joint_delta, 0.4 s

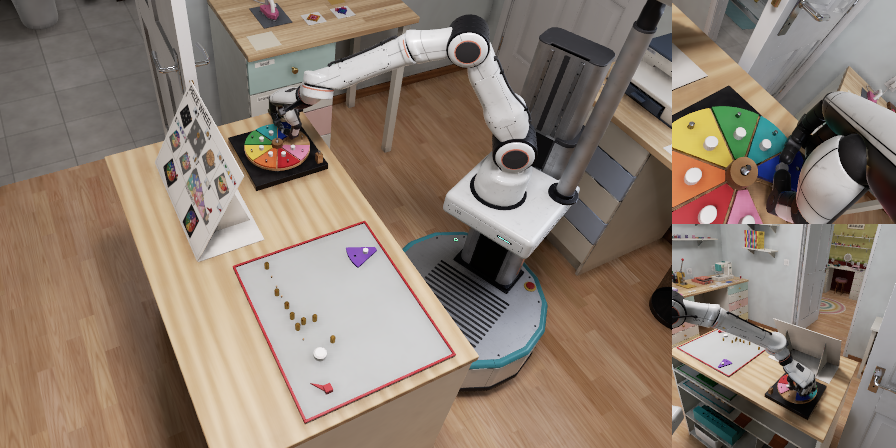R joints 59 27 96 -57 42 65, 346 -622 56, -1 -3 -100, -19 -98 3, 1, tips 24 48 154, 27 78 156, 9 64 89, -14 61 79, -31 60 72. Torso joints 464. Base. Camera 1360 394 1267, -52 -40 -75, -65 75 5

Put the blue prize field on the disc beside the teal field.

R509496515512456485499t502510496i501491495m500500500r500500500l501500500
